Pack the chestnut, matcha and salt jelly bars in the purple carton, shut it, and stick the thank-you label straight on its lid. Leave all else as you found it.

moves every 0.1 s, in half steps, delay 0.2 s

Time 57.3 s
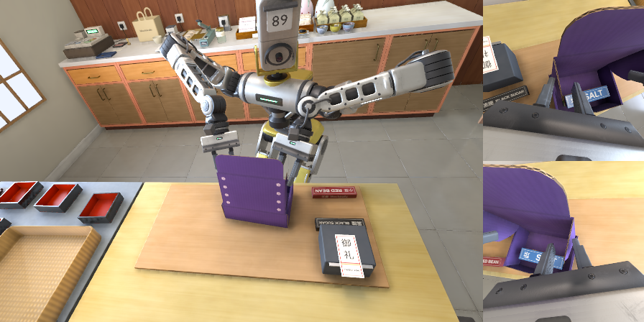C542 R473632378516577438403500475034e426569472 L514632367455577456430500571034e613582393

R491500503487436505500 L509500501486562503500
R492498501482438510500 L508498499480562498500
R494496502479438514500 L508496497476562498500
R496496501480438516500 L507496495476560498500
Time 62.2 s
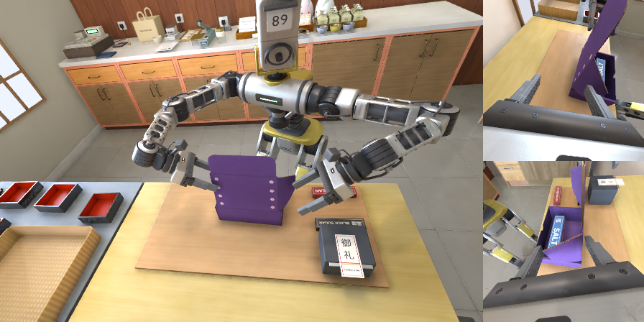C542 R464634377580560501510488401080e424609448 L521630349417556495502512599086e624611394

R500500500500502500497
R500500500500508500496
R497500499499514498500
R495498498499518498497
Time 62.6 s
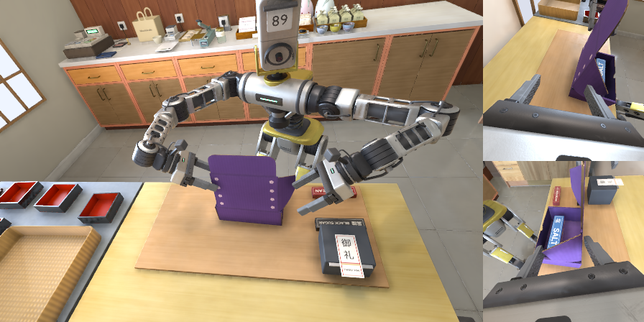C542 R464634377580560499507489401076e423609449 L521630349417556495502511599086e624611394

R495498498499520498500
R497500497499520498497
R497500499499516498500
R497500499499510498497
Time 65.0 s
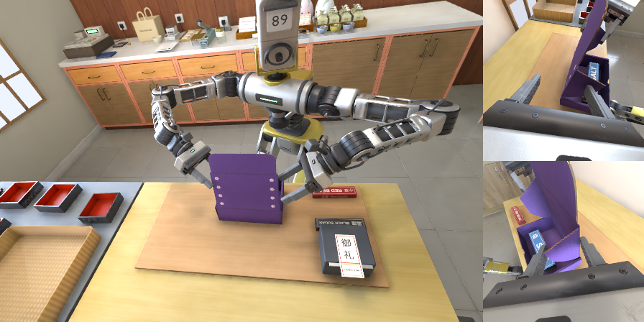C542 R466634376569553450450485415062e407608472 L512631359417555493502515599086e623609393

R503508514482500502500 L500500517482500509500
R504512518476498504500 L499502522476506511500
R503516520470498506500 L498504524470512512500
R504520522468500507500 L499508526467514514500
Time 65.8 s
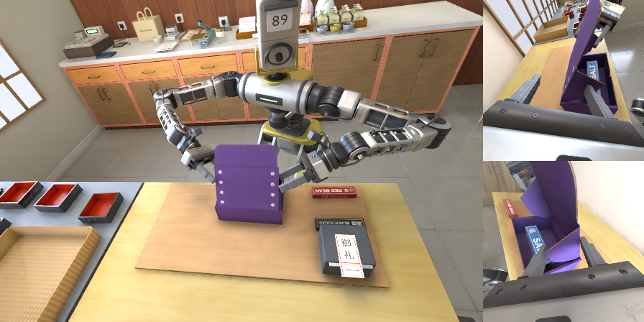C542 R466639383567534434452451427062e402620486 L511633368408538487509551586086e628628400

R491518510480500505496 L489510517479510505500
R492514507484500503509 L491508512484508503500
R495510504492500501497 L496504506491504503500
R496504501500500500509
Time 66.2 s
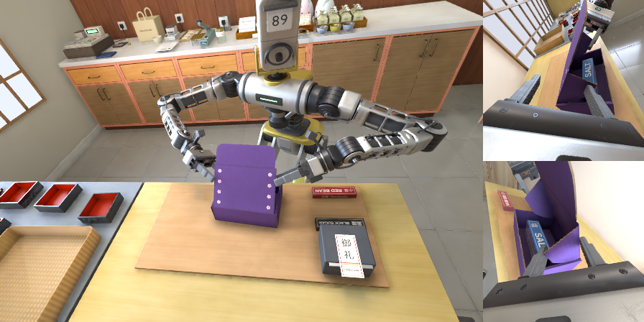C542 R464643386565524428454438437061e402629492 L509635372406532488513565575086e628631401

hold
hold
hold
hold
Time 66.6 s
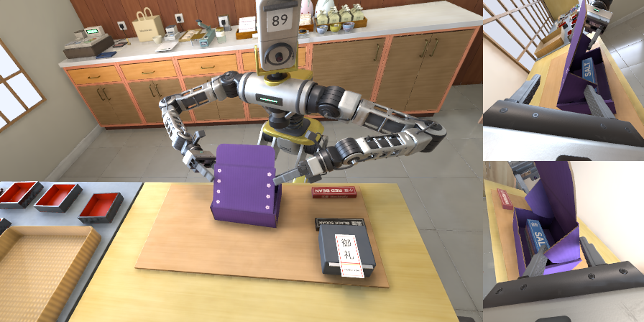C542 R464643386565524428454437437061e402629493 L509635372405531488513567574086e628631401

L509514501500508500497
L517526507500514500496
L516528516
L507526525500504500497
L492518524
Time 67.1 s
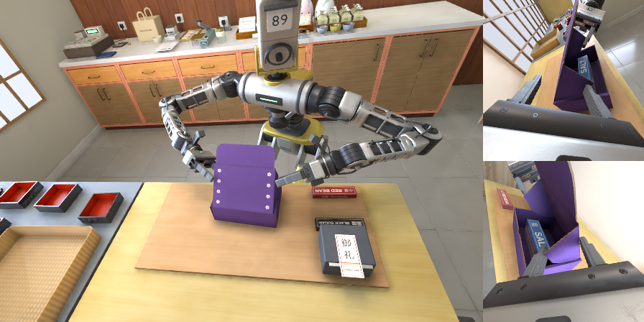C542 R464643386565524428454437437061e402629493 L512640374405530494517567573082e628638405

L479510518
L470504512
L471502508
L482500504
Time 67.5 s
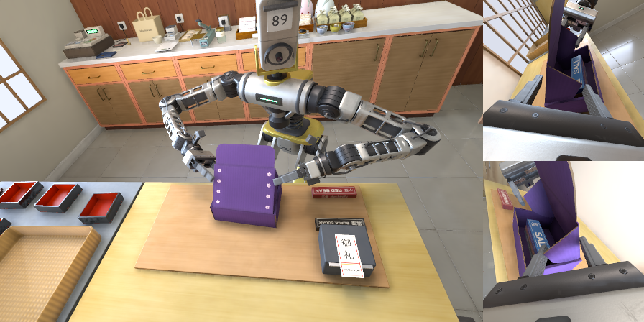C542 R464643386565524428454437437061e402629493 L508642378405531495518567572079e628635403

hold
hold
R499504498500500500513 L499500498500500500497
L499500498500500500496
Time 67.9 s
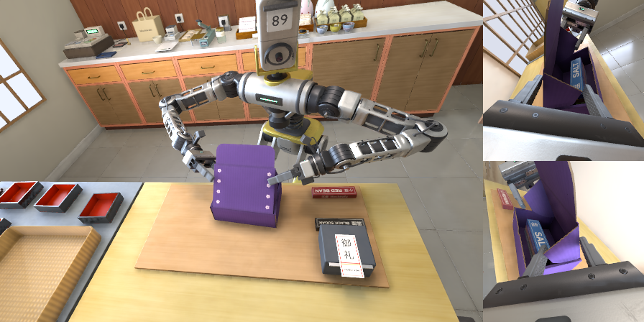C542 R464643386565524428454437437061e402629493 L506642378405531495518567572079e627630400

L500500500
L501500502500500500497
R500498500
L500500500500500500497
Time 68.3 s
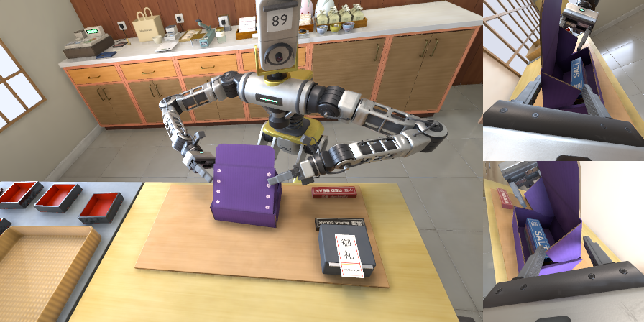C542 R464643386565524428454437437074e402630493 L506642378405531495518567572072e627630400

hold
L500500500500500500497
hold
L500500500500500500497
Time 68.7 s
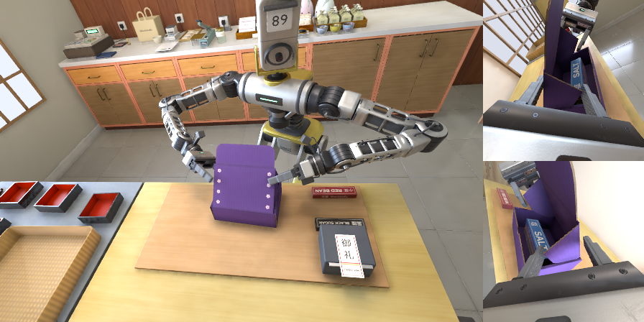C542 R464643386565524428454437437074e402629493 L506642378405531495518567572066e627630400

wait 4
R499500503
R488494515
R475488530
R463482539
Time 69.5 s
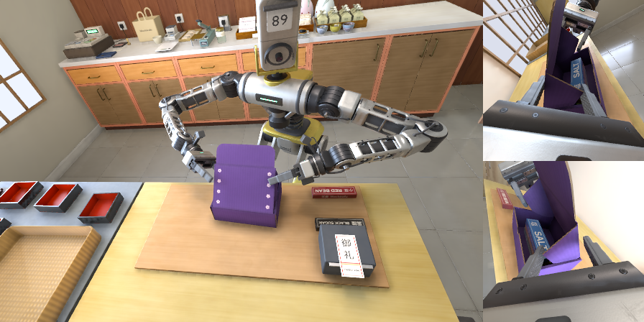C542 R464643386565524428454437437074e402629494 L506642378405530495517567573064e627630400

R460478537
R465476527
R474478517500498500500
R486486507
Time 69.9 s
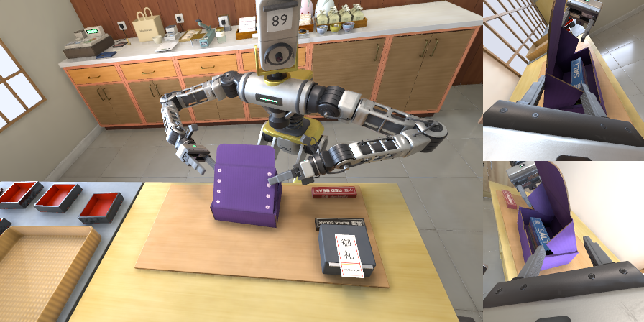C542 R456639394565524428454437437074e401628504 L506642378405530495517567573064e627630400

hold
hold
R500500500
R499496498502502499460
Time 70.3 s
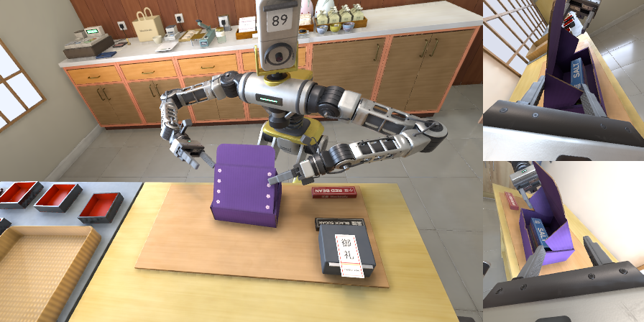C542 R453636395566524428454437437074e401628505 L506642378405530495517566573064e627630400

R498480484509506497460
R498460465520508495460
R506444451531514491463e495424443
R517438447539518491500 Le501490497
R537446453545520490500
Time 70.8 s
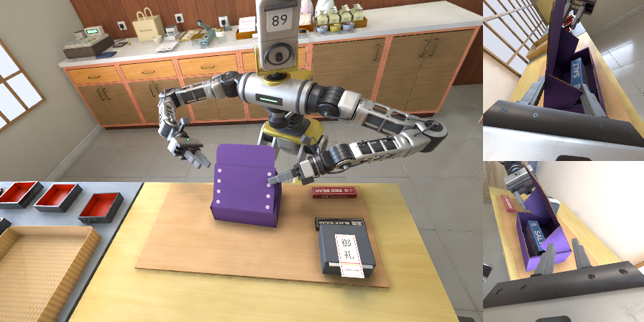C542 R453630390563530428450445433013e400619497 L506642378405530495517567573064e627630400

R555460464548522492500
R581474476552524492500
R601482486556526491500
R609486489557530493500
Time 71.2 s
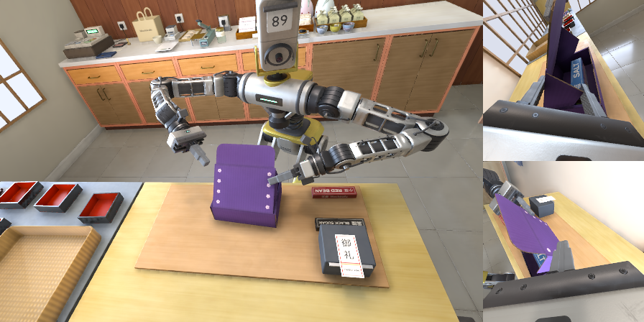C542 R463620381555550433436473428000e406596482 L506642378405530495517567573064e628629399

R607488490553532494500
R590492496543528496500
R568496506533522497500
R542500523518514498500
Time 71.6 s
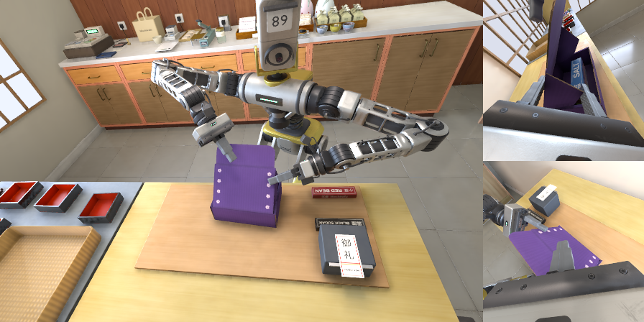C542 R486617379545572447421504439000e423577467 L506642378405530495517567573064e628628399

R526506538508506499500e510474516
R517514547e497480527
R512520547e491488529
R508530540e491494522
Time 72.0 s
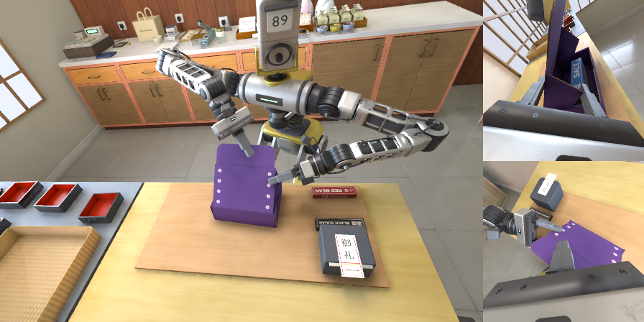C542 R494618385541578453416512447000e427571468 L506642378405530495517567573064e628629400

R507540533
R506550523
R502554512
R499556498
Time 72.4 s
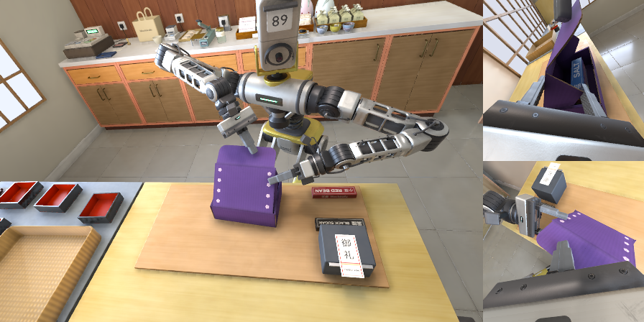C542 R496625392541578452416511447000e426570471 L506642379405530495518567572064e628629400

R496556489
R495548479502500499500
R494536477
R497514492
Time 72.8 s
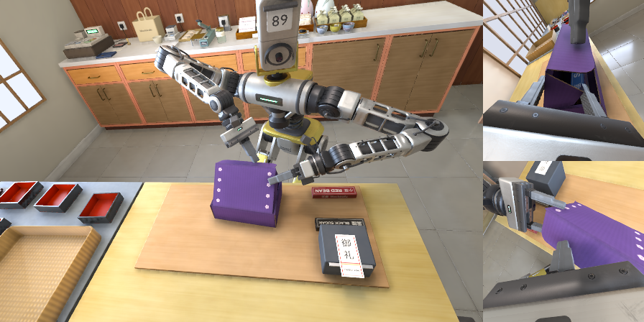C542 R496636391541578452416512447000e426572467 L506642378405530495518567572064e628629400

R501490510 L500500500
R505472520
R504464518
R504476511
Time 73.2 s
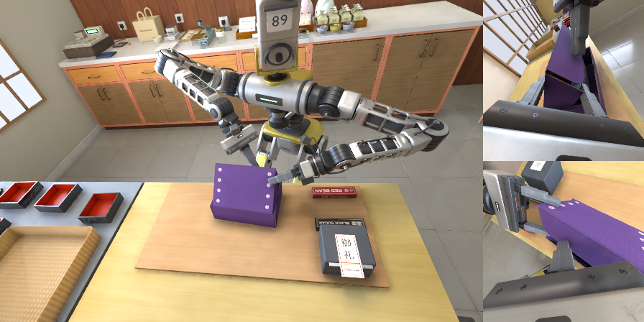C542 R495637391541578453416512447000e426572468 L506642378405530495517567573064e628628399

hold
hold
hold
R501506504500502500500 L500500500500500500522
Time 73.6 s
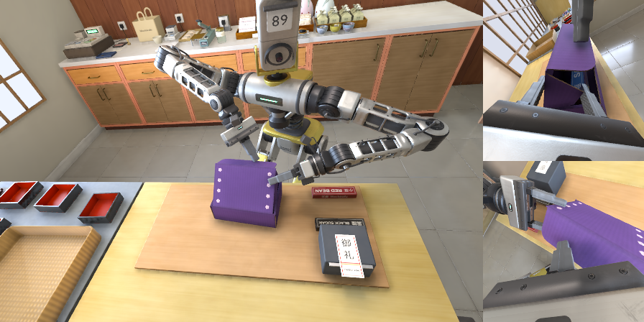C542 R496633393541578453416512447000e425571470 L506642378405531495517567572064e628628399

R504510505500504500500 L502500499502500499500
R504508505 L516500497509498497500
L532502493517498494500
L535502492519498493500
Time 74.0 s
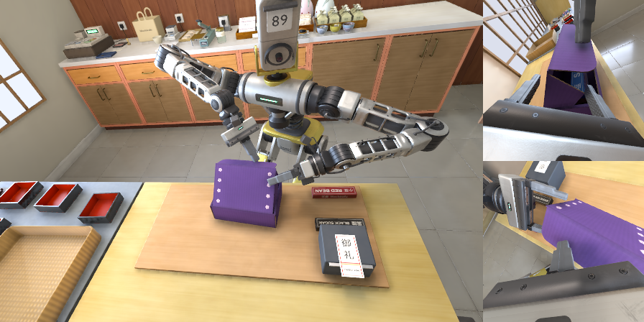C542 R496634394540578452415512448000e427570470 L506642378405531495518566573086e628631401

L530502494517498494500
L516502497509498497500
hold
L500500500
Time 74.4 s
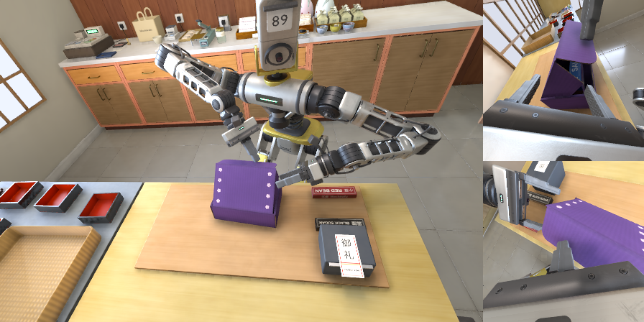C542 R497634394540578452415512448000e427570470 L513643377407536498519555581086e629638406

hold
L501498497504500499500
L501494485516498492500
L500488470531496485500
L499484456545492478500
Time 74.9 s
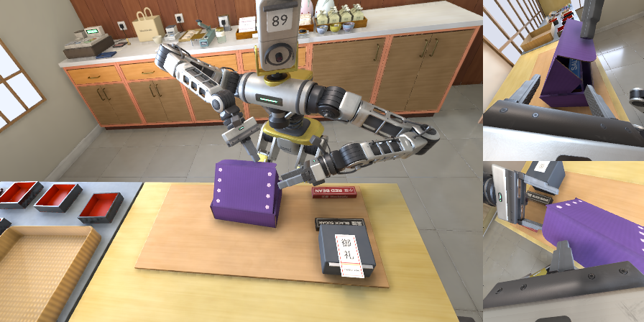C542 R497634394540578452415512448000e427570470 L513642376407537498519552583086e629636404

L498480446554488473500
L495474443557486474500e461348448
L487474445558482478500e447368457
L473482459558480479500e437404459
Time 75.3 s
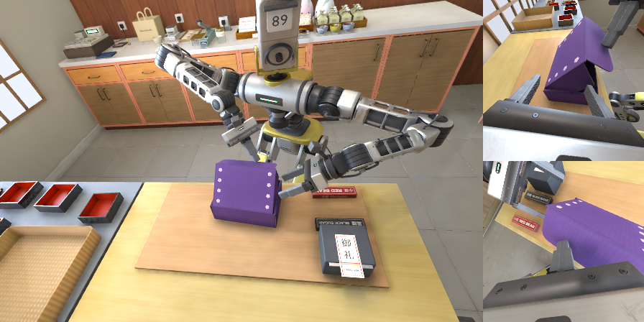C542 R497634394540578452415512448000e427569470 L513639366415551508519517597086e623609393

L461494473557480482500e434442457
L446510491558478484500e434472456
L434522504558476484500e432484456
L426526513555476483500e430492459
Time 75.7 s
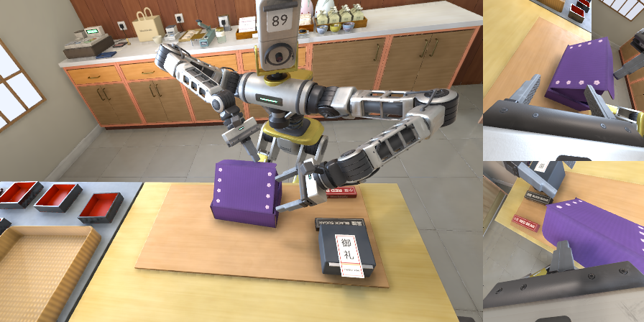C542 R497634394540578452415512448000e427569470 L506636358421557520504472596086e609595383

L429528521550478485500e432496464
L450530526537484489500
R500504500 L473528531519490493500
R502520506 L493522528498494501500
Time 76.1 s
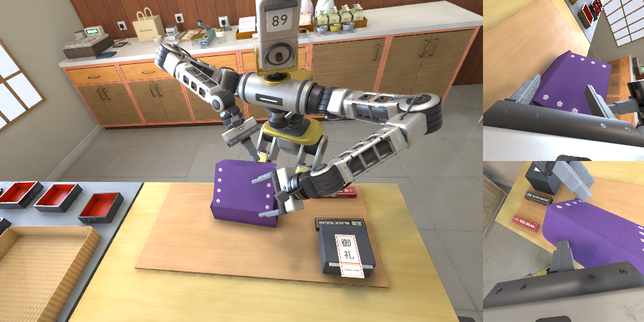C542 R497634394540578452415512448000e427570470 L491642362424557530483438576086e595593376

R502540512 L501518521483498506500
R502544506e516492490 L505512513479500505500e521510505
R499540496e518494485 L503510509482502504500e517512505
R497538491e512502481 L503508508486500503500
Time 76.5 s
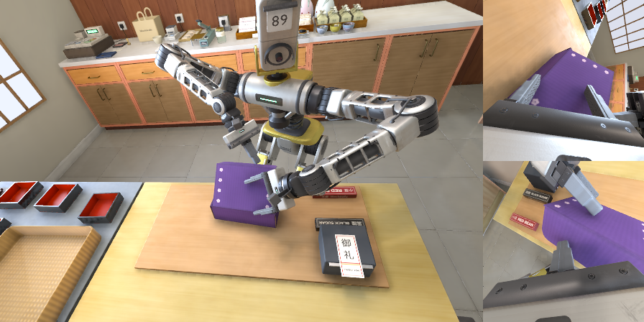C542 R497640396540578452415512448000e428569469 L489646367422557525481440578086e598594376

R496536489e510506480 L502508506486500503500
R497532491e511504483 L503508508484502503500
R499528496e514500486 L503510508482502504500
R501520502e514492493 L503510508480500505500
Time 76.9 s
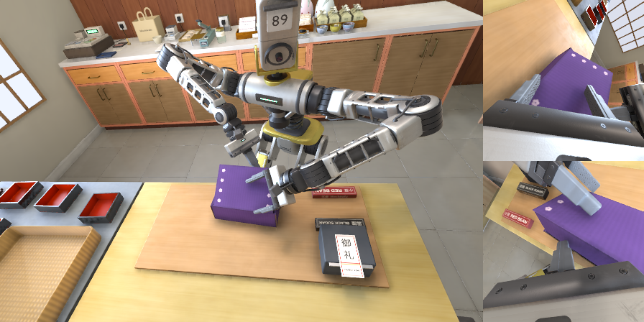C542 R496648394541578452415512448000e431570465 L490647368420557518483450585086e600594378

R500512511e511488500 L502510506479500505500
R492498524e497486520 L502510506474500505500
R477484536e477490542 L502510506468500507500
R453470540e442512565 L503510508467500507500
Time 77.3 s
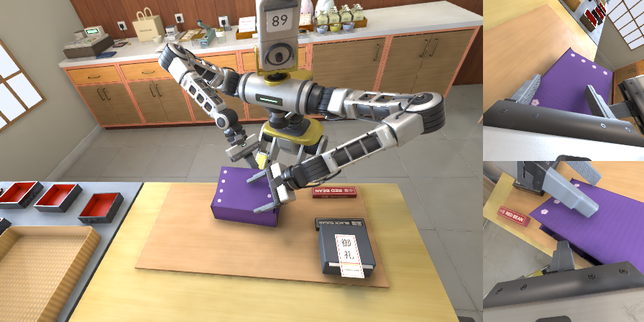C542 R496651396541578452415512448000e432568466 L490649369417556508485464592086e601592379

R435464538e423532578 L502510506465500508500
R440470529e435534569 L500512506465502508500
R458478519e460526548 L500514506465502508500
R479490507e481514524 L503514503469500509500
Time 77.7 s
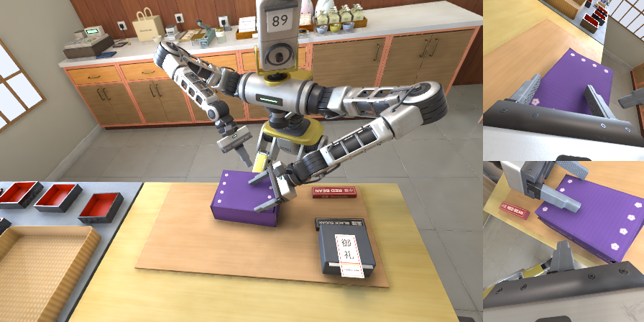C542 R485645404540578452415512449000e419572480 L490651371414551495487488598086e598584381

R492498503e494504506 L501512502473498507500
L500508500484500503500
L502508499
hold
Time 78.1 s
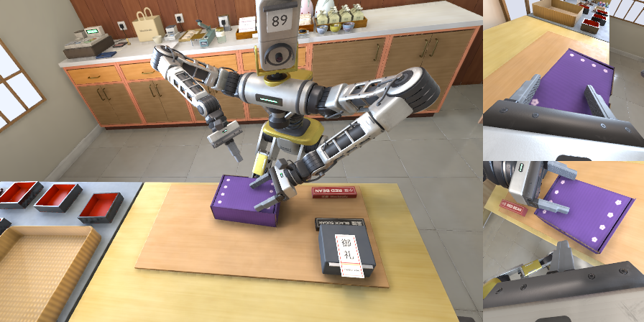C542 R481643405540578452415512448000e416574484 L490652372411543484487508599086e590577381

hold
R499500498
hold
R499500496
hold
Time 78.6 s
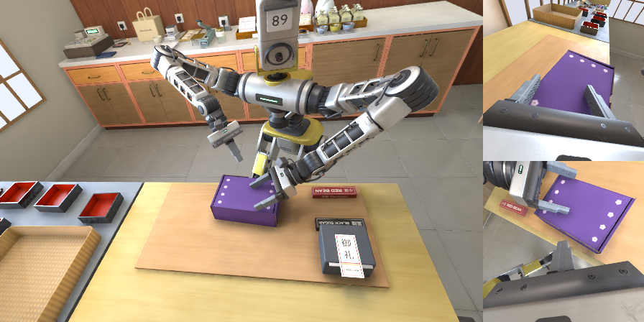C542 R481643405540578452415512448000e416574483 L490652372411542485487508599086e591578381

hold
hold
L501486497
L503462497497498497500
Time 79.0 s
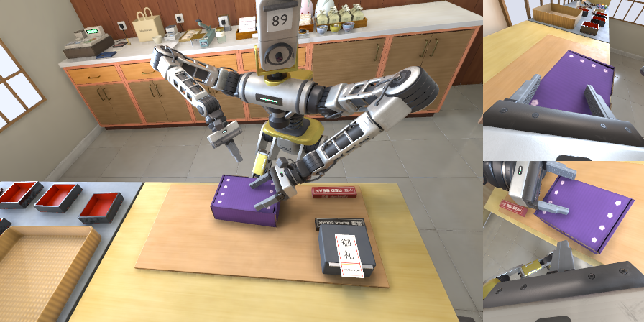C542 R481643405540578452415512448000e416574483 L490652372411542485487508599086e591578381

R500498500 L509450488493498498500
L524454479487500498500
L549458453474498499500e576512537
L570462435461498499500e597532542
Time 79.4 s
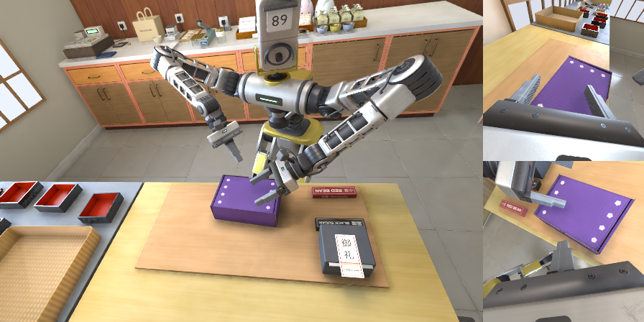C542 R481643405540578452415512448000e416574483 L493644369412543482487514598086e597573387

L585468421453496499500e598548544
L589474416451496500500e594566543
L578480422453494499500e576570537
L565486431456494501500e557570529
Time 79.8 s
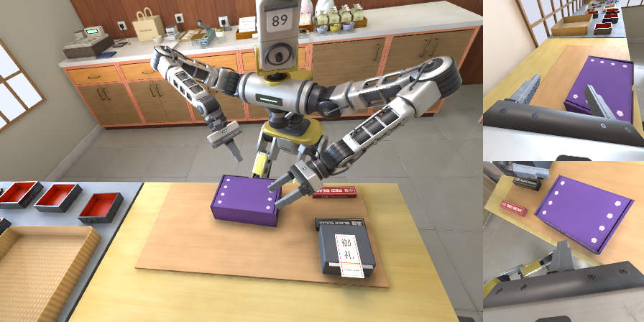C542 R481643405540578452415512448000e416574483 L510636353412535467485544588086e618584397

L561488432456494503500e540554524
L570488422451494505500e519518517
L581488412444494505500
L584488407444498505500
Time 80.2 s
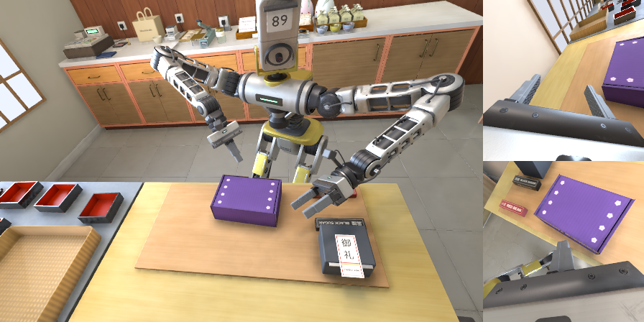C542 R481643405540578452415512448000e416574483 L525633338414519454480571567086e627595402

L584490407447502506500
L581496410450504503500
L578500415452508502500
L567506430460510499500
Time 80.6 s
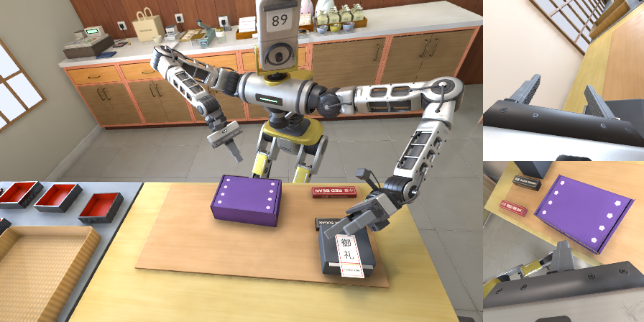C542 R481643405540578452415512448000e416574483 L543631318413497451478591534086e626600399

L557514446469510496500
L551520457473512495500
L541538466476516492500
L528558477480522486500
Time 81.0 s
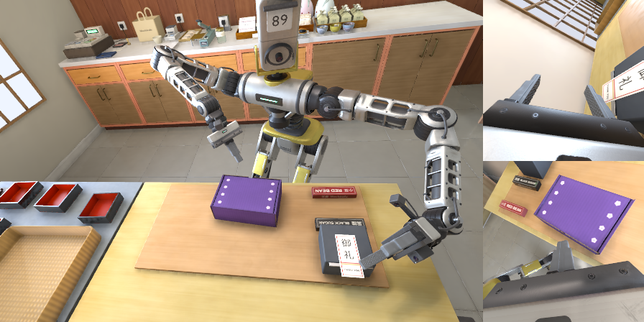C542 R481643405540578452415512448000e416574483 L556633306409487462482598511086e625623394

L514578497484530480500
L504586511488534479500
L497570516494528483500
L496546514498520488500
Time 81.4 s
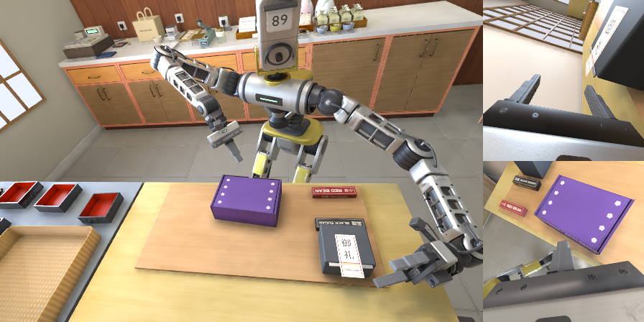C542 R481643405540578452415512448000e416574483 L560649304402495483495600501086e610639385

L499522509
hold
L503500501
hold
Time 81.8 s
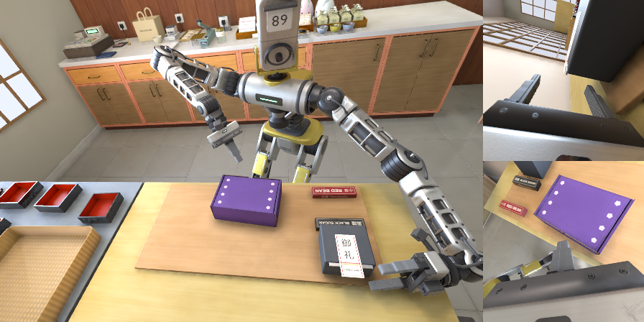C542 R481643405540578452415512448000e416574483 L559655306400500492500600501086e604640381

L496500499500500500460
L481498500500500500460
L469498502500500500460
L465500504500500500470
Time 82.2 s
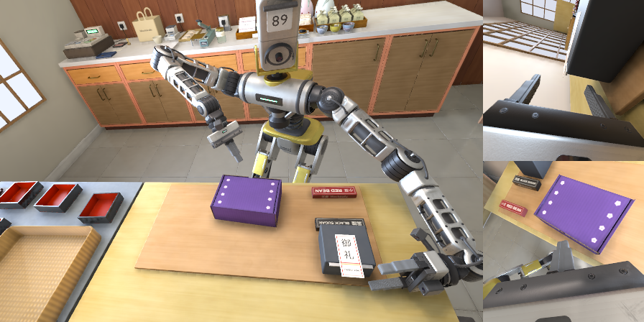C542 R481643405540578452415512448000e416574483 L558655306400500492500600501056e605640381

L467500503
L469500502
L473500501
hold
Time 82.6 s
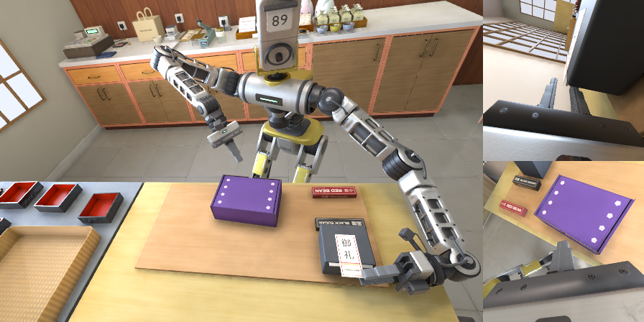C542 R481643405540578452415512448000e416574483 L551655307400500492500600501026e606641382

hold
L500500500
hold
R506502498 L500500500500500500474
R526504495499496504500
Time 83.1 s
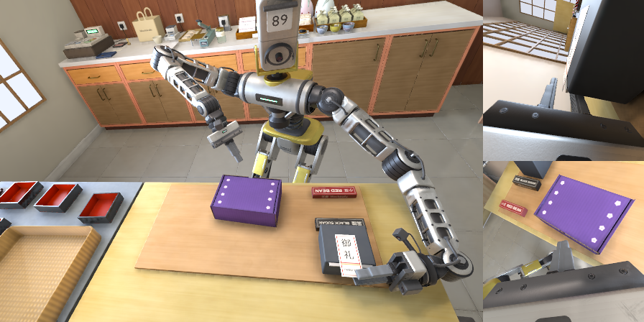C542 R481643405540578452415512448000e416574483 L549655307400500492500600501026e606642382

R547506490500492511500
R567510485499490515500
R571510484497490516500 L500498500
R559508486498492511500 L500484500
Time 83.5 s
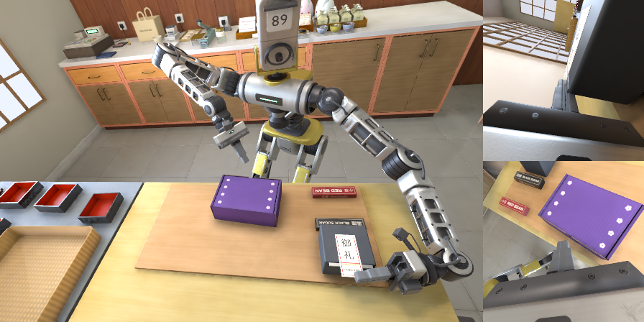C542 R490644403537580454417506444000e425568475 L549654307400500492500600501000e606642382

R540506492498496507500 L500464500
R518502498499498503500 L500450500
R506500498 L500446500
L500444500
